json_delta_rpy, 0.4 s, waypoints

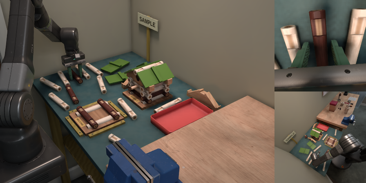R 477 375 17, 0 0 -100, -99 10 0, 43. Base. Camera -93 -884 743, 52 67 -52, 79 -62 -1

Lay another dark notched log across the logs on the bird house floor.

{"arm": {"position": {"x": -0.2, "y": -0.2, "z": 0.1}, "grip": 0.02}, "base": {"forward": -0.1, "left": 0.1, "turn_left": 0.0}}
